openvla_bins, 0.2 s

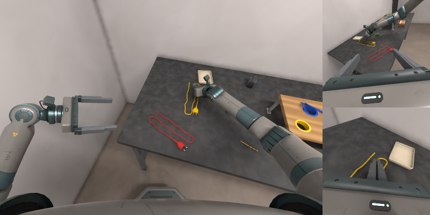R 229 -144 993, -22 -29 93, 96 -23 16, 3. L -206 24 592, 87 0 50, 31 78 -55, 128. Base. Head 0 54. Camera 743, 0 -58 -82

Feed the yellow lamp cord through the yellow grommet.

128 128 127 128 128 128 1 128 128 128 128 128 128 255 128 128 128 128 128
